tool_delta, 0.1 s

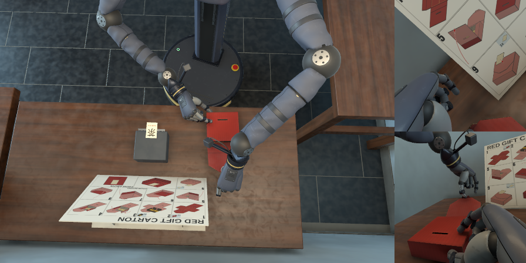R 51 1037 322, 81 53 -25, -3 -39 -92, 19, tips 16 24 124, 16 73 125, 6 44 67, -10 42 59, -22 41 54. L 95 1005 68, 0 100 1, 29 -1 96, 43, tips 15 -7 119, 15 -86 120, 7 -44 74, -10 -40 66, -22 -39 60. Camera 1075, 0 97 24, 100 0 0

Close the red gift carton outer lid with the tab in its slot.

R496499502501500501485t500506499i499494499m500500500r500500500l500500500 L501499495500500500499t500500500i500500500m500500499r500500500l500500499
